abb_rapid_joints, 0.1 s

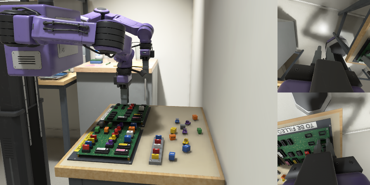R joints 86 2 75 100 -70 -90 -54, 339 95 37, 0 0 -100, 1 100 0, 18. L joints 163 75 7 123 71 88 -171, 403 365 127, 0 0 -100, 0 -100 0, 19. Torso joints 743. Base. Camera 560 -996 357, -14 96 -24, 99 14 -1
T_ROB_R: MoveAbsJ [86.2,2.4,75.0,100.0,-69.9,-90.3,-54.0], vmax, fine, tool0;
T_ROB_R: g_MoveTo 17.6;
T_ROB_L: MoveAbsJ [163.4,75.1,7.0,123.0,70.9,87.8,-170.8], vmax, fine, tool0;
T_ROB_L: g_MoveTo 18.6;
Set_torso [743.2];
Set_base [0.0,0.0,0.0];

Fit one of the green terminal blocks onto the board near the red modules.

T_ROB_R: MoveAbsJ [86.4,2.4,75.1,100.1,-69.9,-90.4,-54.0], vmax, fine, tool0;
T_ROB_R: g_MoveTo 0.2;
T_ROB_L: MoveAbsJ [163.5,75.2,6.9,123.1,70.7,87.7,-170.7], vmax, fine, tool0;
Set_torso [744.2];
